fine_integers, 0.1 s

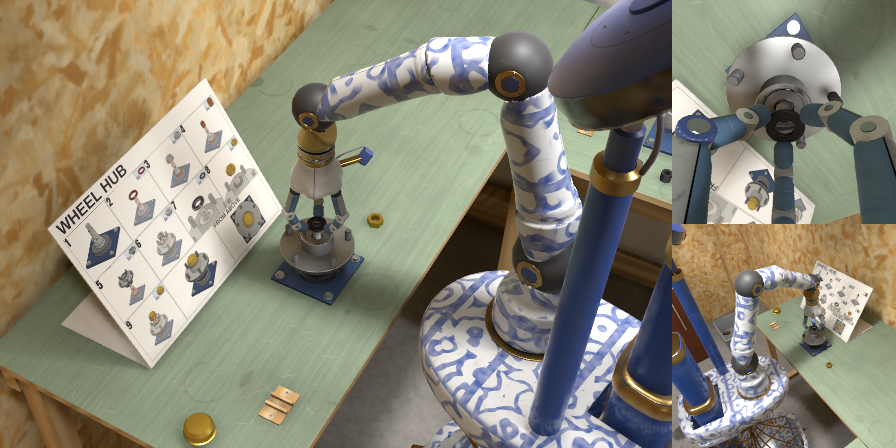R 431 126 980, 0 1 -100, -59 81 0, 30, tips 0 -22 146, 20 12 146, -21 12 147. Base. Camera -353 988 2203, 45 -52 -73, -76 -65 0
43110,12641,98020,-9718,29829,64,3045,0,-2161,14644,2008,1220,14648,-2147,1194,14654,0,0,0

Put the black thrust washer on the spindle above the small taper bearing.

43209,12606,97415,-9718,29832,73,1530,0,-1891,14549,1598,961,14465,-1730,982,14522,2,1,0
